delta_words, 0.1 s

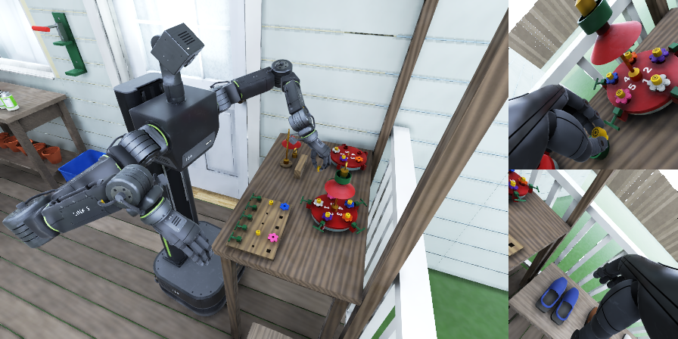R -150 525 369, 0 100 0, 95 0 -33, 81, tips 13 -10 103, 18 89 104, 3 90 105, -11 90 102, -24 88 86. L 256 645 828, 5 100 -3, -85 6 53, 9, tips 13 -28 104, 20 -50 105, 5 -50 105, -8 -36 47, -18 -35 43. Base. Camera 774, 0 62 78, 100 0 0

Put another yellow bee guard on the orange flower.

R right 0t500500500i500500500r500500500 L right 55 down 4 away 37 ccw 2 close 9t501492498i499505498m500503499r500500500l500500500 B500500500
